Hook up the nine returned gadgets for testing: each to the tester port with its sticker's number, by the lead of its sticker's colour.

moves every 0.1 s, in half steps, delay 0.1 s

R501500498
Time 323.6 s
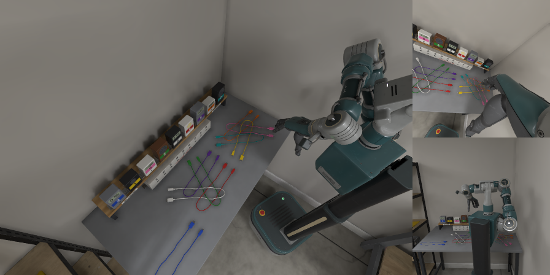C556 R576661353501600500449501586096t515488623i521606624m504606625r487607622l472604602e633608400

Rm500498500
Ri498500500m500481499r500489501l500498501
Ri496500500m500456485r500458494l502476507
Ri495500500m502445462r502437467l506446496
Rm502459456r503450448l507439468
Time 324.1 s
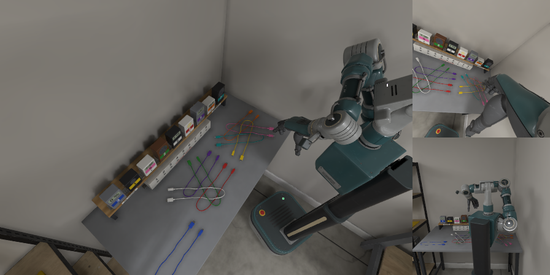C556 R576661353501600500449501586080t515488623i517606624m504561609r488562613l474576609e633608400

Ri498500500m502483469r502477457l505462455
Rl501489465
Rm500499494l500500486
Rm500500496r500500498l500502495
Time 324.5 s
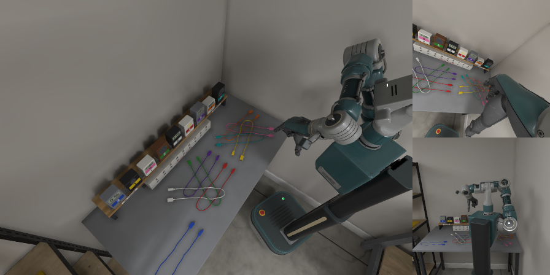C556 R576661353501600500449501586072t515488623i515605624m506544577r490539570l478538563e633608400

R503494497r500500498l500501497
R503480497r500500498e502482501
R503462499r500500498e502464501
R501452498l501500499e500454500
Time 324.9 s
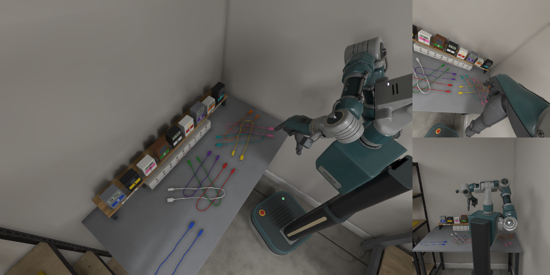C556 R576657353501600500449501586072t515488623i515605624m506544575r490539568l478539560e634604400

R501450498e500454500
R501454498r500501499e500456500
R503466499e497460501
R503484497r500501499e497474501
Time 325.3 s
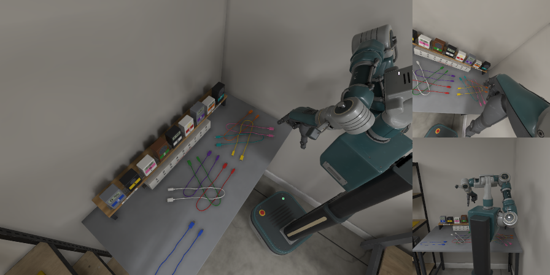C556 R576647353501600500449501586072t515488623i515605624m506544575r490540567l479539560e634594400

hold
hold
hold
R501498498
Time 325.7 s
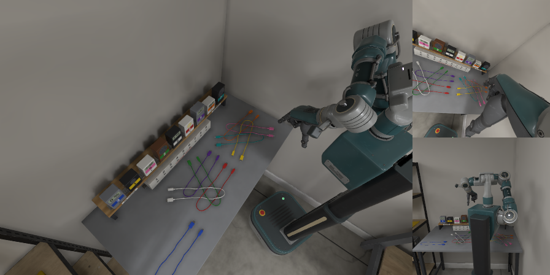C556 R576647353501600500449501586072t515488623i515605624m506544575r490540566l479539560e633593400

hold
B500504501
B499511502
B498520504
B497528505
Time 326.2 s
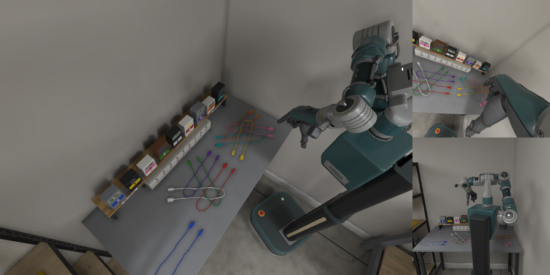C556 R574647351501600500449501586072t515488623i515605624m506544575r490540566l479539560e630593398

B497536507
B496542508
B496548509
B495552510
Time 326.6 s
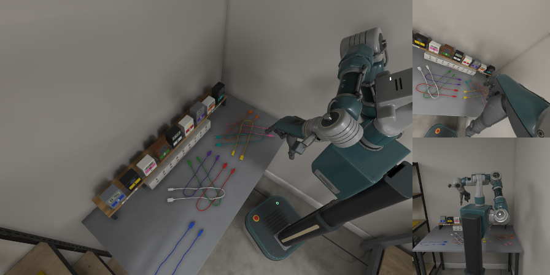C556 R559647338501600500447501585072t515488623i515605624m506544575r490540566l479539560e614593387

B495556511
B494558512
B494559511
B494559511
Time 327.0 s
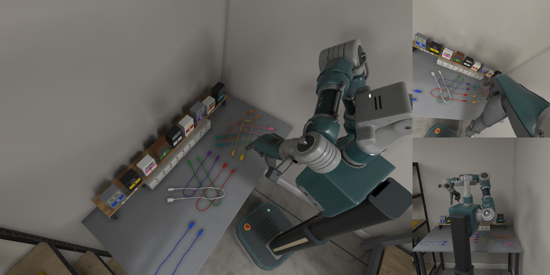C556 R539647320501600500444501583072t515488623i515605624m506544575r490540566l479539560e593593371

B495558511
B495555511
B495551510
B496546509
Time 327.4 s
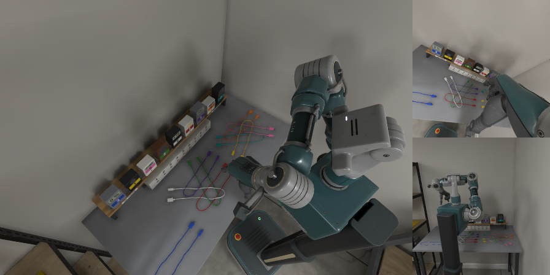C556 R519647302501600500441501581072t515488623i515605624m506544575r490540566l479539560e573593355

B497540508
B497534507
B497526505
B498518503
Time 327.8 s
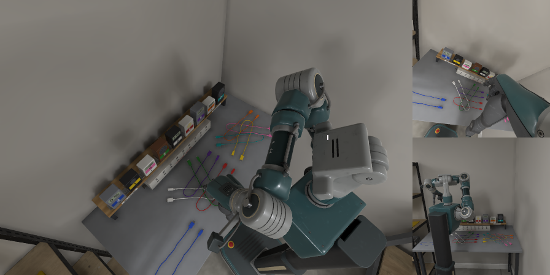C556 R508647291501600500440501580072t515488623i515605624m506544575r490540566l479539560e560593345

B499509502
hold
hold
hold
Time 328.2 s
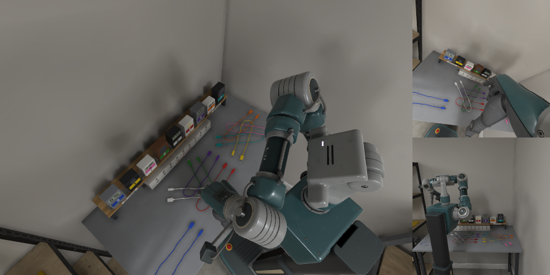C556 R507647289501600500439501580072t515488623i515605624m506544575r490540566l479539560e558593343

hold
hold
hold
hold
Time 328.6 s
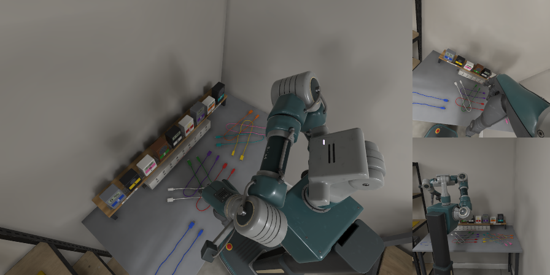C556 R507647289501600500439501580072t515488623i515605624m506544575r490540566l479539560e558593343

hold
hold
R499500504
R488500514501498503500
R473502530500494504500
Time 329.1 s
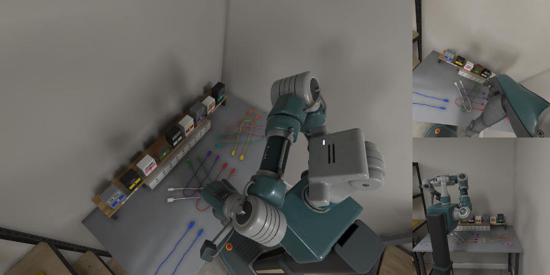C556 R505647290500600500439500579072t515488623i515605624m506544575r490540566l479539560e558594344

R458504550501490507500
R448508572504486510500e511516554
R439514594508484512500e515522564
R435520614513480512500e517532576
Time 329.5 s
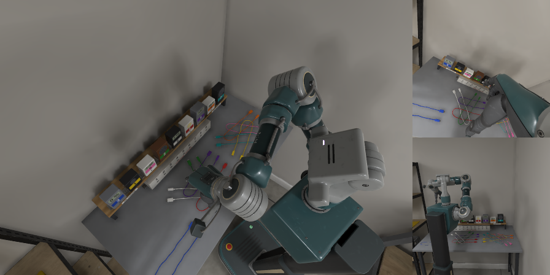C556 R494649305494600503432494573072t515488623i515605624m506544575r490540566l479539560e560597355

R434532633518478509500e520542585
R439550648523474507500
R450568663529472503500
R466590672536468497500
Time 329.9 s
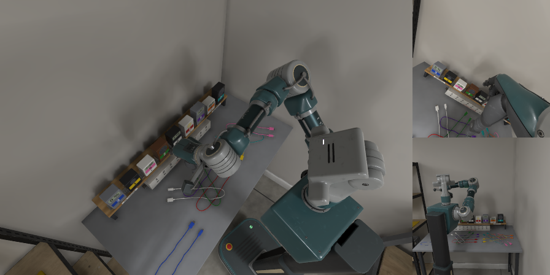C556 R481659338489598517420481557072t515488623i515606624m506544575r490540566l479539560e565608374

R485612673540464492500e548586595
R507632666542460487500e560596593
R527636649537454487500e577598587
R544626623532452489500e594596578
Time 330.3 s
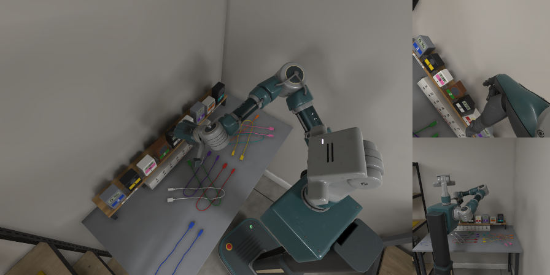C556 R481685374488591540406477525072t515488623i515606624m506544575r490540566l479539560e578627393

R558616597527452491500e600588562
R570616573523454490500e604586548
R580618553523454490500e605580533
R587616537522456489500e603576522
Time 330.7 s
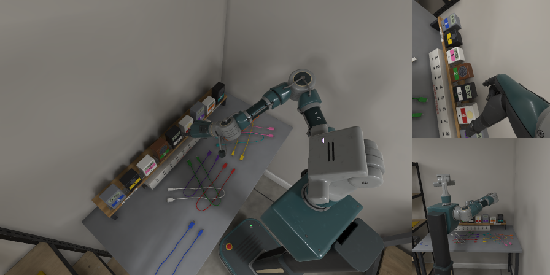C556 R495710392479584550402483487072t515488623i515606624m506544575r490540566l479539560e599645404

R590608518520458488500e599568511
R589598503519460490500
R588588490516462491500
R580574482511466494500
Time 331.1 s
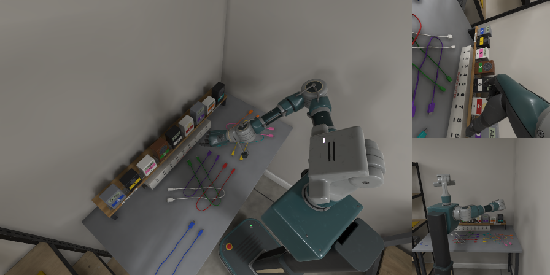C556 R514732394469579554410494457072t515488623i515606624m506544575r490540566l479539560e619657405

R569562478509470495500
R558548480508476497500
R543534483506484496500
R527522485503490497500
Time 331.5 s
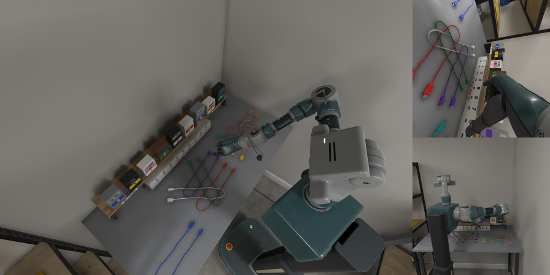C556 R527742390462577552419499441072t515488623i515606624m506544575r490540566l479539560e630662402

R513510490501494498500
hold
hold
hold
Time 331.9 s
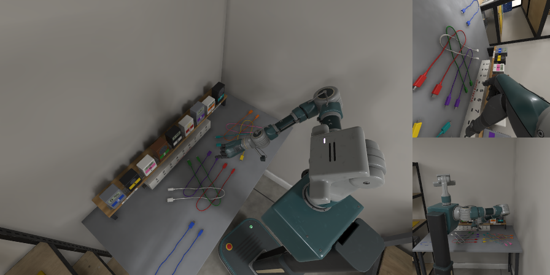C556 R529744389461577551421500439072t515488623i515606624m506544575r490540566l479539560e631662402

hold
hold
hold
R500498496
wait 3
B501497503
B506490511
B513479522
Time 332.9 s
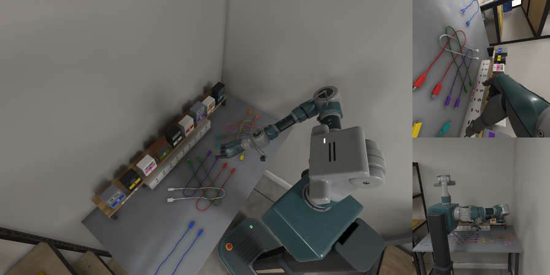C556 R528743389461577551421500439072t515488623i515606624m506544575r490540566l479539560e631662404

B519468533
B524461541
B527457546
B527457546
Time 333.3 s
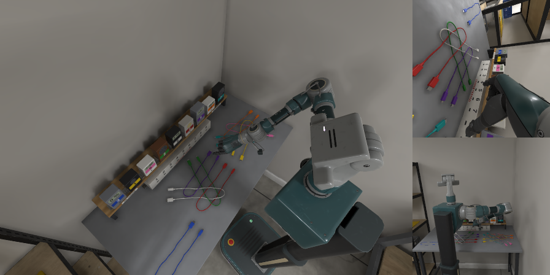C556 R524744398456577546428500431072t515488623i515606624m506544575r490540566l479539560e623662425

B525460544
B521466538
B516474529
B510484517
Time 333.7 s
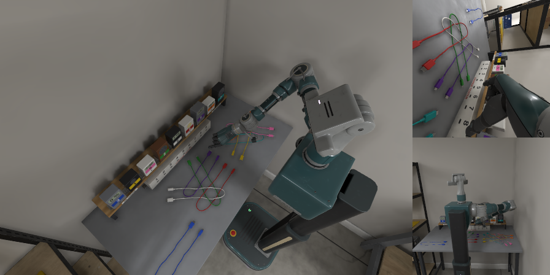C556 R516744408450577540437500422072t515488623i515606624m506544575r490540566l479539560e612662446

hold
hold
hold
hold
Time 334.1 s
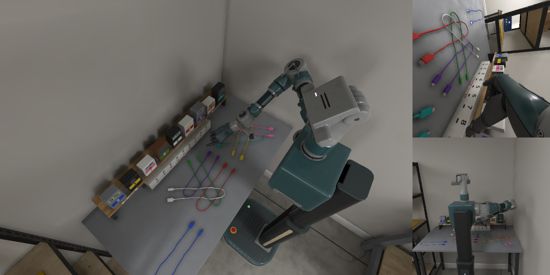C556 R515743409449577540438500421072t515488623i515606624m506544575r490540566l479539560e611662447

hold
hold
hold
hold
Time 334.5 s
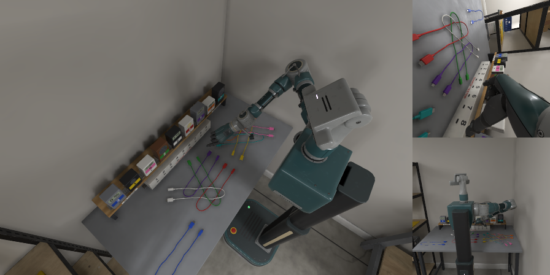C556 R515744409450577539438500421072t515488623i515606624m506544575r490540566l479539560e611662447

hold
R506506502502490501500t500504501i500497501
R513516512501478503500t500509502i500491502
R520528521503462503500t500511501i500489501
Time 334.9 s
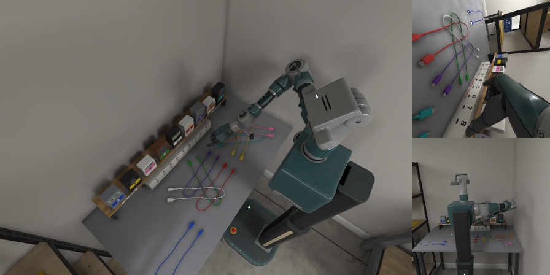C556 R515745410447576537442500418069t515490624i515604624m506544575r490540566l479539560e613661447

R526538527505450504500t500513500i500488500
R530552533504442506500t500510500i500489500
R533564537502438505500t500511500i500488500
R532568534500442504500t500513500i500487500
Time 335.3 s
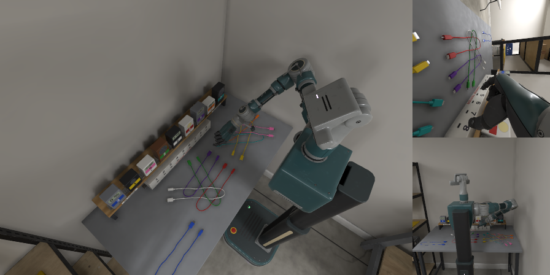C556 R520754416434573517476501403046t515505625i516588625m506544575r490540566l479539560e614663447

R526560527500452504500t500511500i500488500
R517544517500464504500t500510500i500489500e483542495
R512528509499476502500t500509500i500495500e489532496
R507514503t500499500i500499500
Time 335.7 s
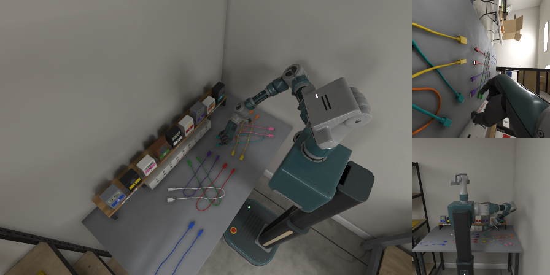C556 R525765421429571494509501400025t515518625i516573625m506544575r490540566l479539560e610671447

Rt501513497i501484496m500500498r500500498l500500499
Rt500502500i500498500m500500499r500500499l500499500
Rt501513497i501489497l500500499
Rt499497501i499507502m500500501r500500501l500500501
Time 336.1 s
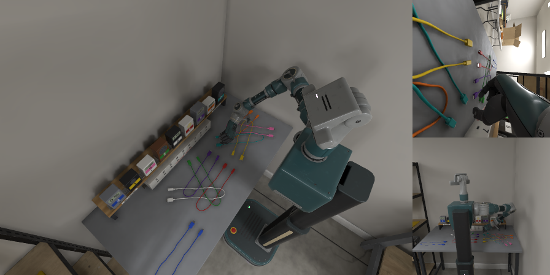C556 R526766421430571492511500401014t516526624i516566624m506544573r490540565l479539559e610671446

Ri499505501
R497510497
R493530495
R494544493500502500500
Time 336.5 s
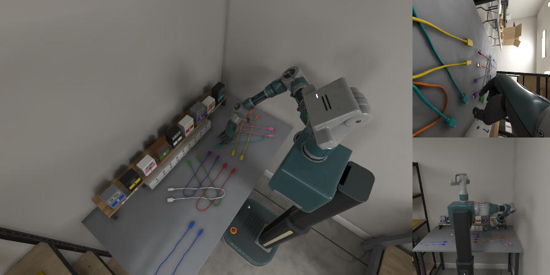C556 R525768421430571492511500401018t515524624i515570625m506544574r490540566l479539560e608674446

R496546494
R497532497
R499514497
hold
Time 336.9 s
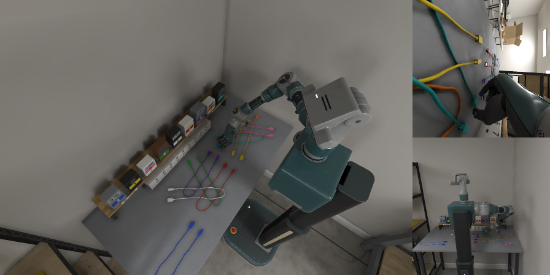C556 R524776421430571493510500401018t515524624i515570625m506544574r490540566l479539560e606679445

hold
R501500498t500504500i500498500
R504502500502500501500t500506500i500496500
R506504500502498501500t500506500i500496500
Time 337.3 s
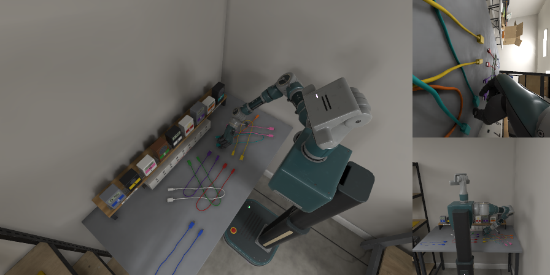C556 R524777421430571493510501401014t515527624i515569625m506544574r490540566l479539560e606679445

R507506499t500505500i500495500
R503506497t500504500i500495500
Rt500504500i500495500
R501502498t500505500i500495500
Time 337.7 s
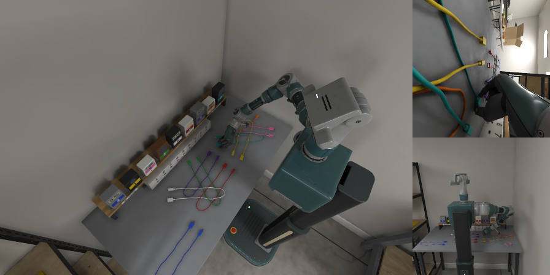C556 R525778421430571493511501401007t515532625i515564626m506544574r490540566l479539560e606680445

Rt500505500i500494500
Rt501504499i501495499l500500499
Rt502510496i502488496m500500498r500500497l500500498
Rt502516494i503482493m500500497l501500497
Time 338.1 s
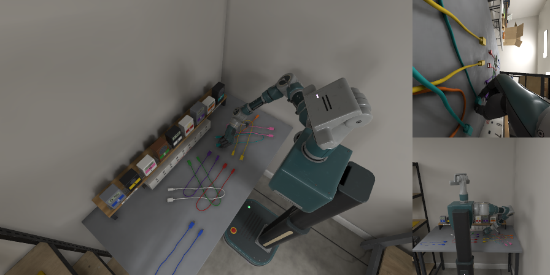C556 R525778421430571493511501401004t515534625i515563626m506544574r490540566l478539559e606680445

Rt502517494i503481493m500500497r500500497
Rt502518494m500500497r500500497l501501497
Rm500500497r500500497
Rm500500497r500500497l500500498
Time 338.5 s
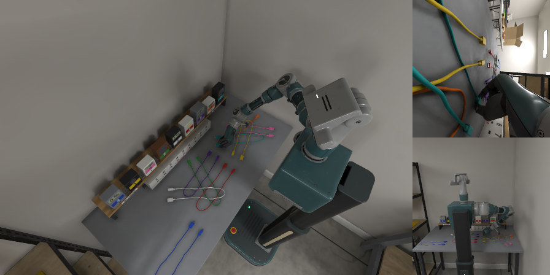C556 R525778421429571493511501401003t515534624i515562626m506544570r490540562l479540555e606680445

R501496498t502520493i504479492m500500497r500500497l500500498
R501478498t502522492i504477491m500500497l500500498
R495458496500504500500t502519493i503480493m500500497r500501497l500501498
R480440490500518500500t502512496i502487496m500500497l500501498
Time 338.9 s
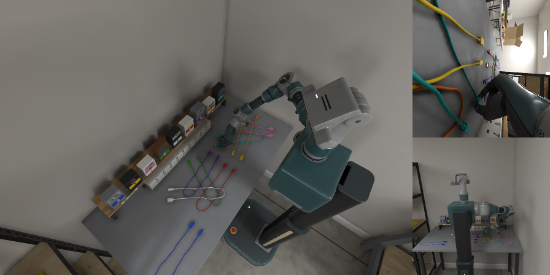C556 R525773421429571493510501400003t515534624i515561626m506544566r490540558l478540553e608677445

R462436483500534500500t501510497i502489497m500500497l500501498
R435448474499552502500r500501499
R417470471499566502500t501513496i502487496m500501498l500501499
R413488470499570502500t501515495i502484494r500501499
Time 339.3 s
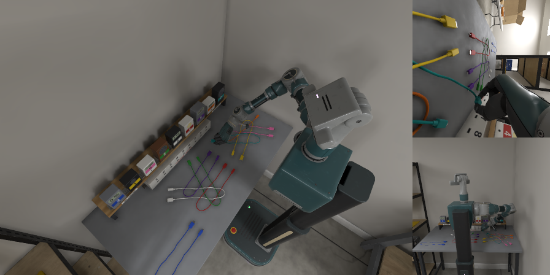C556 R512763418431570518475500403004t515534624i516562626m506545563r490541557l478541551e609674446

R420500473500566500500t502517494i503482493r499501499
R439506480500552500500t503519493i504480492r499502499
R460504486499536502500t503522492i504479492
R481502493499518502500t503523491i503478491
